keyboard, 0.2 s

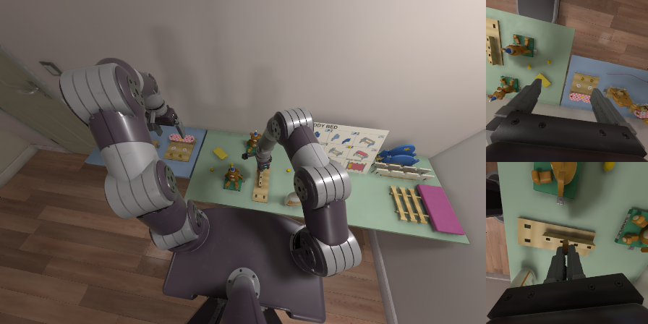R 97 787 422, 0 100 1, -22 -1 97, 9. L -304 533 456, 0 100 0, -99 0 14, 94. Base. Camera 916, 0 86 51, 100 0 0

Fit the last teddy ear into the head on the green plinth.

R> a18 r23 w11 q16 x9
